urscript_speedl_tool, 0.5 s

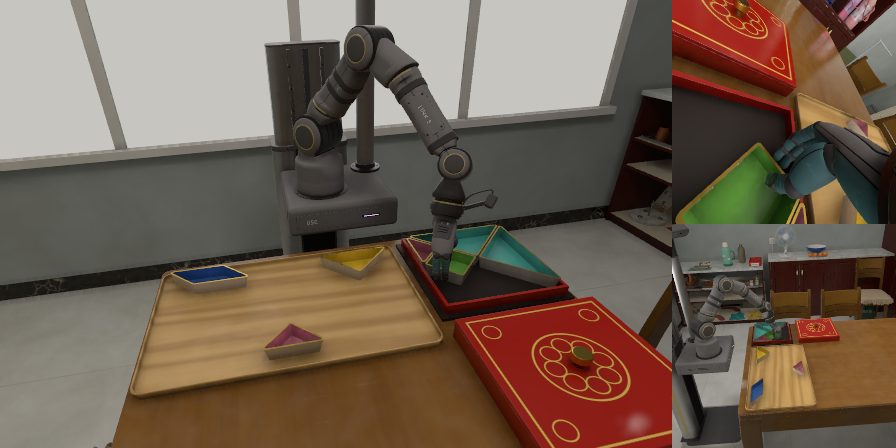R 206 500 702, 10 98 18, -46 21 -86, 16, tips 13 25 104, 20 53 105, 5 53 105. Base. Camera 1324, -2 48 88, 100 4 0

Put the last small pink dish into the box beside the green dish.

speedl(in_tool([-0.063, 0.096, -0.115, -0.07, -0.06, -0.29]), a=5)
rq_move(202)
set_thumb([0.000, 0.000, 0.000])
set_index([0.000, 0.000, 0.000])
set_middle([0.000, 0.000, 0.000])
set_base([0.000, 0.000, 0.000])
